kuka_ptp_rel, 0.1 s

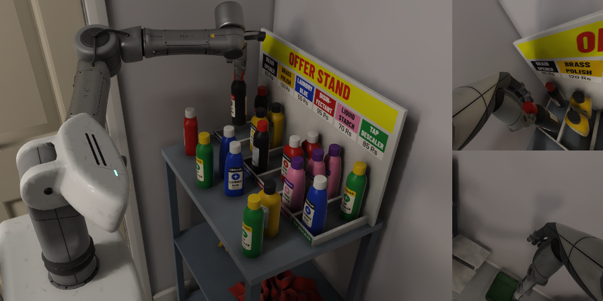R joints 16 127 16 104 120 -74 26, 488 -464 436, 0 0 -100, 100 0 0, 104, tips 9 -10 133, 25 112 135, 7 113 135, -11 113 131. L joints 110 90 -106 92 76 -78 80, 645 615 267, 2 0 -100, -55 -84 -1, 22, tips 15 -31 134, 26 -69 134, 6 -70 135, -11 -46 60. Torso joints 653. Base. Camera 68 -439 826, 37 73 -58, 89 -45 0

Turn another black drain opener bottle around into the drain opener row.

R: PTP_REL {A1 0.18, A2 -0.05, A3 -0.06, A4 0.06, A5 -0.03, A6 -0.08, A7 0.05}
L: PTP_REL {A1 -2.39, A2 -3.00, A3 -0.40, A4 -4.19, A5 0.50, A6 -0.78, A7 4.22}
L: GRIP(7.7)
